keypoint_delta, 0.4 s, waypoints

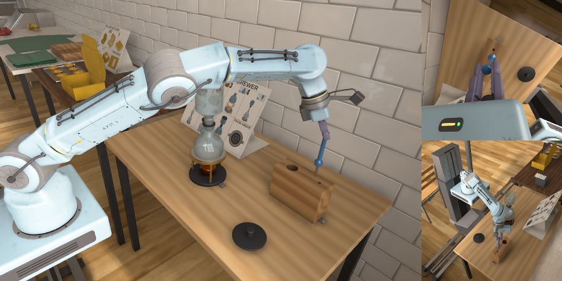R 310 355 638, 42 90 -12, -25 -1 -97, 14. Camera 641, 1 51 86, 100 -2 0

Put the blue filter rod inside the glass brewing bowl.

R388392553500499495509500523
